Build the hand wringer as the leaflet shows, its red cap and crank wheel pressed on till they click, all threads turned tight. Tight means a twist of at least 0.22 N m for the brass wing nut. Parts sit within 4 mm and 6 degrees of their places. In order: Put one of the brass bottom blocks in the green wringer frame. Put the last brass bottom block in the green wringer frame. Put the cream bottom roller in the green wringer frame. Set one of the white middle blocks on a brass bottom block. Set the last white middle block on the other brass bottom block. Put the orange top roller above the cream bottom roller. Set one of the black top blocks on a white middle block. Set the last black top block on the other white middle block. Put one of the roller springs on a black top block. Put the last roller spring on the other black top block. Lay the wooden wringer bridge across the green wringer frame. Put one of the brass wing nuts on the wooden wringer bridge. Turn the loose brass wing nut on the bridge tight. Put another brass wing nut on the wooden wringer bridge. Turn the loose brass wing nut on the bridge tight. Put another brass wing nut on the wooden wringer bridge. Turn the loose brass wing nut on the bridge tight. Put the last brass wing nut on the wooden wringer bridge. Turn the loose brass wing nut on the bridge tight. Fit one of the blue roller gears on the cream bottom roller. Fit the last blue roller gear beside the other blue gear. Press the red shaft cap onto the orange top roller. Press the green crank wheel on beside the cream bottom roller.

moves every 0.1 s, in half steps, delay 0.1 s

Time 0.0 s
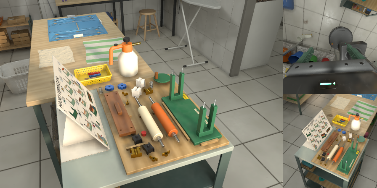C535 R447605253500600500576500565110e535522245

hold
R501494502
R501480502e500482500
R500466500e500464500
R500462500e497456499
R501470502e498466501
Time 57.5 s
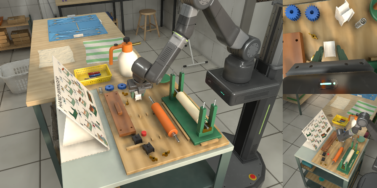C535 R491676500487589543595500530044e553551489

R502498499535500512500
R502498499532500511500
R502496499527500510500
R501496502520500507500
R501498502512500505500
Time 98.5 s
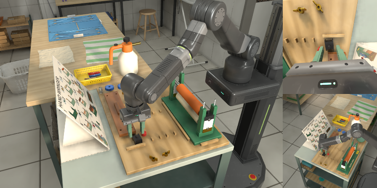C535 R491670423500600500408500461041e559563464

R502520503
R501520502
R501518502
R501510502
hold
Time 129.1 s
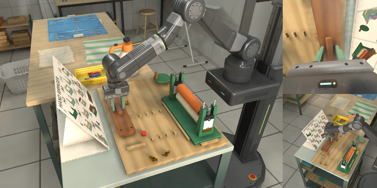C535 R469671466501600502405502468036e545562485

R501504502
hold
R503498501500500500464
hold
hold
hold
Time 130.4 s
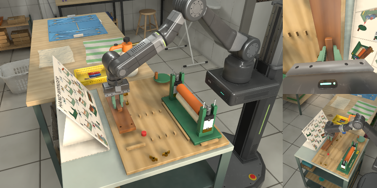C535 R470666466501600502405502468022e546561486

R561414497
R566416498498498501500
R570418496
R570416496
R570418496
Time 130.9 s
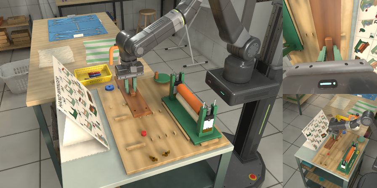C535 R487644465500600501406501467022e562542490

R571420498
R577426497
R585436494
R594450494
R599464495
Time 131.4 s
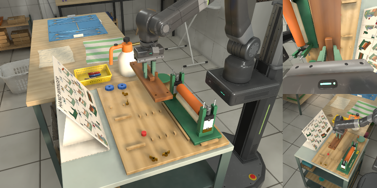C535 R508625463500600501406501467022e582527496

R602478496497500499500
R604490495
R605496494
R605498494
R599500495
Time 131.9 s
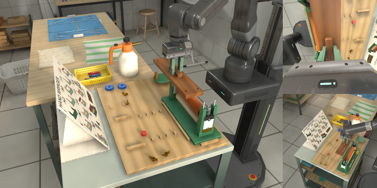C535 R536622461500600500406500467022e602518504

R589504497
R555518498
R521528500
R501520502
R499506503
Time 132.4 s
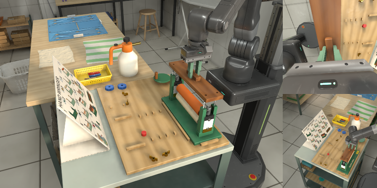C535 R551626460500600500406500467022e611516509

R501498502
hold
hold
R498502501501500502500
R498506501
R500508500
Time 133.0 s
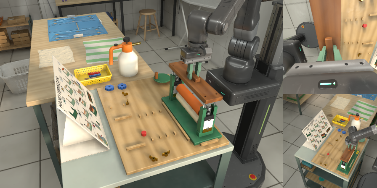C535 R551627460500600501406500467022e610516508

R501508502
R501506502
R501506502
hold
hold
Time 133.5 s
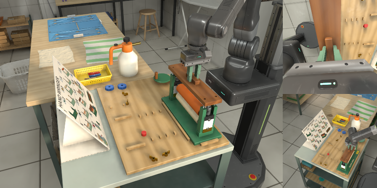C535 R551630460500600501406500467022e609517507

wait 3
R499498503
hold
hold
R501510502
R501522502
R501528502
R501524502
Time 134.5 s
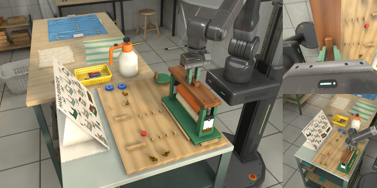C535 R551633460500600501406500467022e608517505

R502512503
hold
R499500503498500501500
hold
R499502503498500501510
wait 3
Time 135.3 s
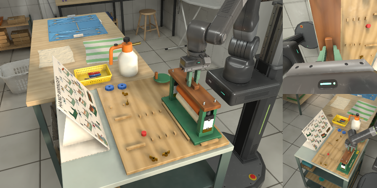C535 R551636460500600501406500467022e607518503

hold
R501500502
R501494502
R499472498500502500500
R495450491500506500500
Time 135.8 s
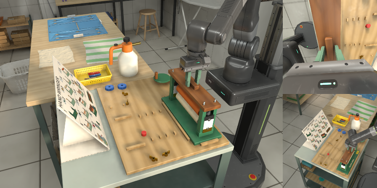C535 R551635460499600501406500467032e607518504

R484446468500518500497
R471454443500530500500
R461470426500536500500
R455484420498538501500
R454494418498540501500
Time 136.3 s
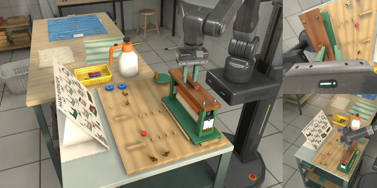C535 R543624447499600501400500490029e605518501

R455498415499540498500
R455500415499538498500
R456500417498538501500
R459506422498538501500
R462514427498538501500
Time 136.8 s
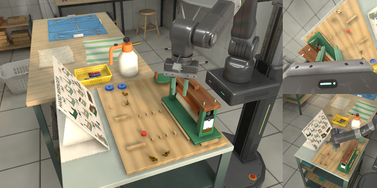C535 R532624426500600501403500524029e594527483

R466528439498538501500
R473542451498538501500
R480558463498538501500
R486570471498538501500
R489582481498538501500
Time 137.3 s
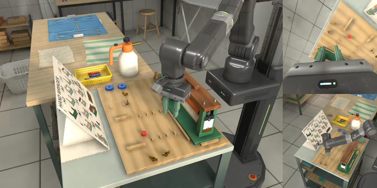C535 R523633409500600500418500557029e585539469

R493590488498538501500
R494594490498538501500
R495594491500536500500
R496590493500532500500
R497582495499526503500
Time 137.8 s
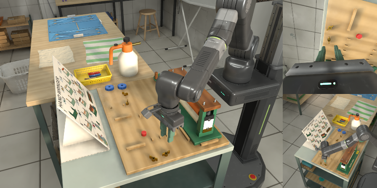C535 R520661405500600501445500584029e578551459

R501564497498514501500
R503546501
R499522503500500500500
R499506503
hold
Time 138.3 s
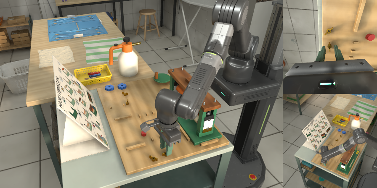C535 R520674404500600500453499588029e575559454

hold
R504508502498502501500
R505518501498504501500
R505524501
R501524502
R501514502
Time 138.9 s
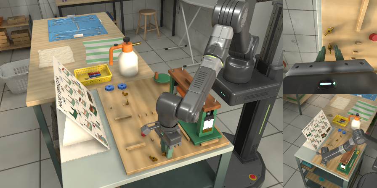C535 R520679404499600500455500589029e574561453

hold
hold
R502498503500500500472
hold
hold
hold
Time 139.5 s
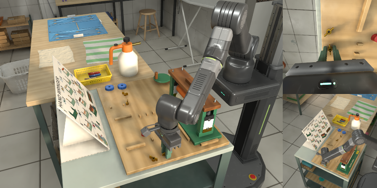C535 R520680404499600500455500589014e574562452

R501494502
R501474502
R502450503500504500500
R513432511500514500500
R525422518500524500500
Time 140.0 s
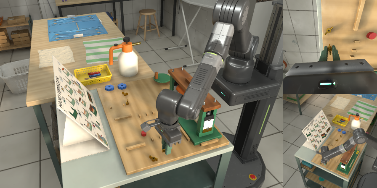C535 R521673404499600500457500590014e575559454

R533420520500530500500
R534422522500534500500
R535424524500536500500
R535422524499536498500
R536422523499536498500
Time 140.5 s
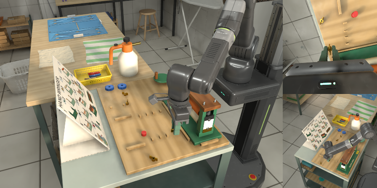C535 R528654409499600500483500599014e584544463

R536424523500536500500
R537428524502536499500
R541432527502534499500
R545442529500534500500
R549450532500536500500
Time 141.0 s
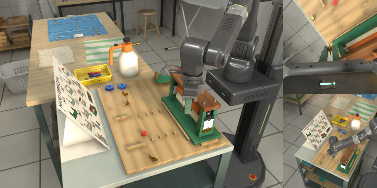C535 R540633415499600500520500598014e594532475

R555462535500536500500
R560472539500536500500
R566484542500536500500
R570492545500534500500
R569496543500534500500
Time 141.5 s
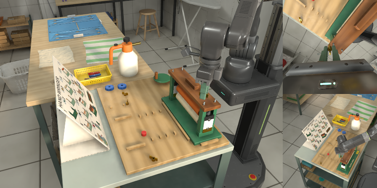C535 R556625425499600500552500586014e605523487

R563500540499530498500
R542510529499520498500
R523520516502512499500
R509516507
hold
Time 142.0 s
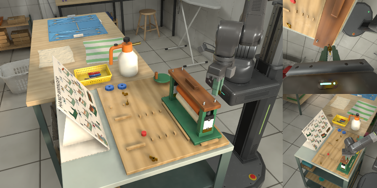C535 R568628432500600501568500573014e612519496

hold
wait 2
R499506498
R499514494497500499500
R499516494
R500514496
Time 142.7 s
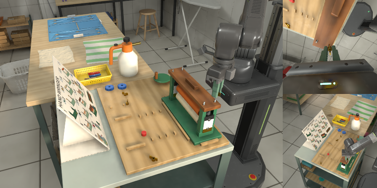C535 R568630431500600500568500574014e612519494

R502514499
R501516502
R499514503
R499512503
R501508502
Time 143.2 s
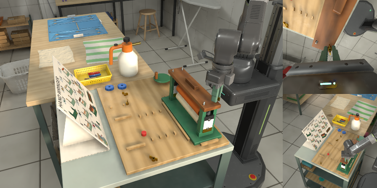C535 R568634430500600500568500574014e611520491

hold
R499502503500508500500
R499502503500516500500
R499502503500524500500
R499502503500532500500
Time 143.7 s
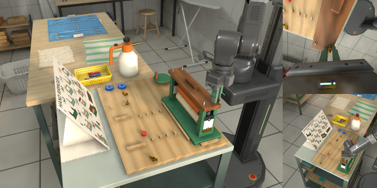C535 R568635430500600500572500570014e610521491

R499502503500534500500
R498502501500534500500
R498502501500534500500
R498502501498532501500
R498502501500524500500
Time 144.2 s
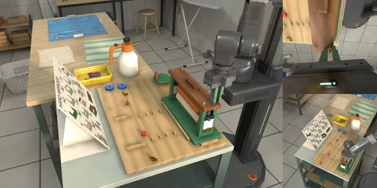C535 R568635430500600500589500545014e610521491

R498502501500516500500
hold
hold
R499502503500502500510
R499502503500502500508
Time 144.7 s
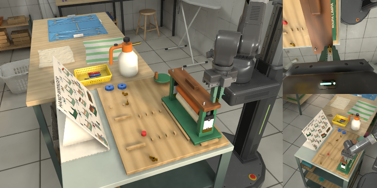C535 R568635430500600500594500534014e610521491

hold
hold
R501496502
R501482502
R501470502
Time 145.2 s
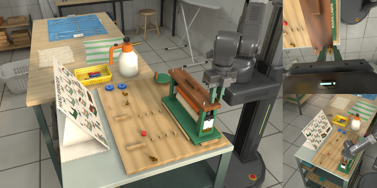C535 R568635430500600500594500533022e610521491

R503468505
R506476506
R517488509
R525496511
R518498508
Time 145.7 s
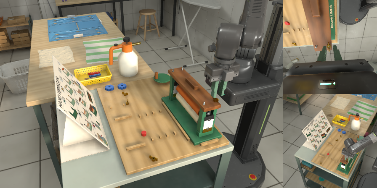C535 R569629431500600500594500533022e612519495

R506500506
hold
R499500503500500500478
hold
hold
hold
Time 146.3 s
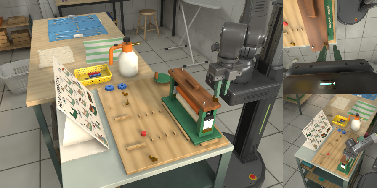C535 R572629432500600500594500533022e614518496

hold
hold
R501500502
R501510502
R502518499
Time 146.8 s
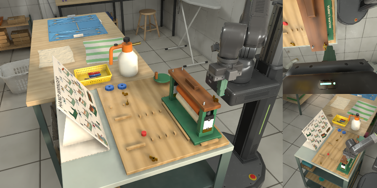C535 R572629432500600500594500533000e614518496

R505516485
R507508473
R492502475
R472500484
R462498490
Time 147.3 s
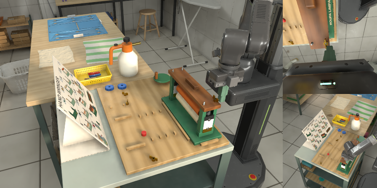C535 R571633427500600500594500533000e612520491

R460498491498500501500
R471498510
R482498529
R485498541
R489498544
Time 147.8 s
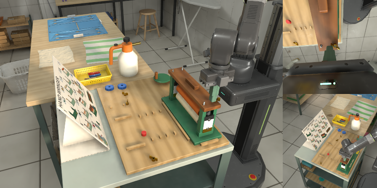C535 R564633429500600500594500533000e609521490

R508498533
R530498520
R541498515
R542498512
R532498495
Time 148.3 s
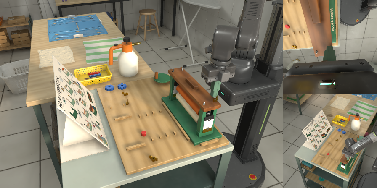C535 R568632435499600500594501533000e612519495

R520500474
R515500463
R512500461
R493500472
R472500484
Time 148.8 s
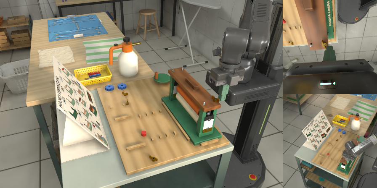C535 R573632428500600500594500533000e613520492

R461498488
R459498489
R468500509
R481500532
R486498543
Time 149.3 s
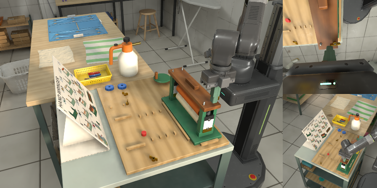C535 R564633427500600500594500533000e609522489

R490498543
R508498533
R528498521
R540498516
R540498513
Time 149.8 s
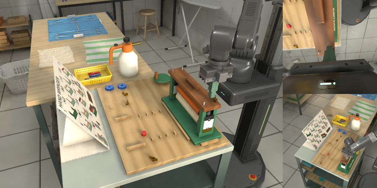C535 R566633434500600500594501533000e610519494

R532498495
R520500474
R515500463
R512500461
R493500469
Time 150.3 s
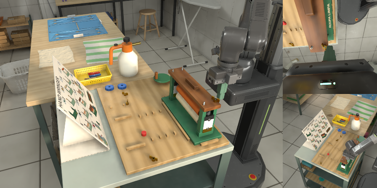C535 R572632430500600500594500533000e613519494

R474498483
R476498495
hold
hold
hold
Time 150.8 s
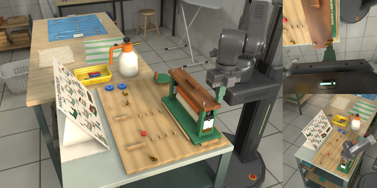C535 R569632426500600500594500533000e611521490

R482500497
R468500493
R470500508
R480498530
R486496543
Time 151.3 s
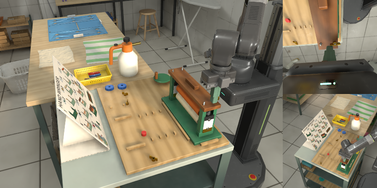C535 R564633427500600500594500533000e609522489

R490498543
R508498533
R528498521
R540498516
R542498512
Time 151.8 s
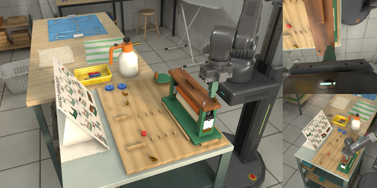C535 R566632435499600500594501533000e610519494

R532498495
R520500474
R515500463
R512500461
R493500472
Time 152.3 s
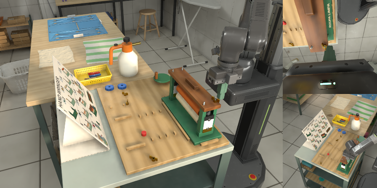C535 R572632431500600500594500533000e613519494

R472500484
R461498488
R457498490
R468500509
R480500530
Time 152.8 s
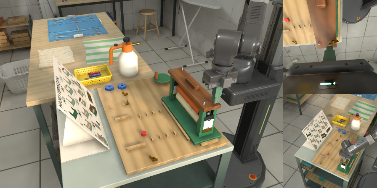C535 R565632425500600500594500533000e609522488

R488498542
R490498543
R508498533
R528498521
R540498516
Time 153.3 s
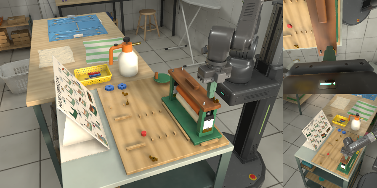C535 R564633434500600500594500533000e609520493

R540498513
R531498498
R518498483
R509488483
R502478492500498500500
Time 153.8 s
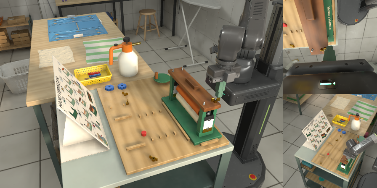C535 R571632433500600500594500533000e613519496

R493478495497486499500
R485488495499472498532
R482496492500466500500
R483500491500468500500
R490500494500480500500
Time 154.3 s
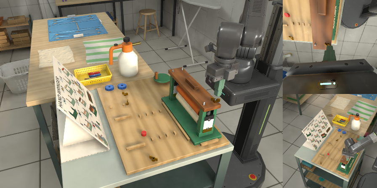C535 R569629431500600500586500551008e612519495

R496500500
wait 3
R501498502
hold
hold
R499508503
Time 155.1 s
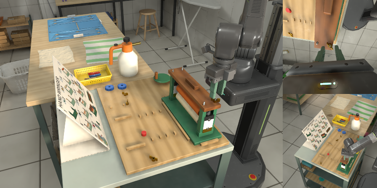C535 R568629430500600500583500556032e612519494

R499516503
R501520502
R501520502
R501518502
R500516504
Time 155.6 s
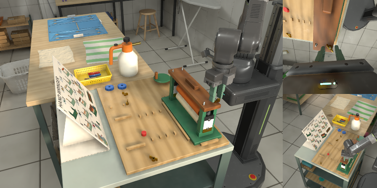C535 R568634430500600500583500556032e611520492

R500510504
hold
hold
R501498502500498500468
hold
R501498502500500500500
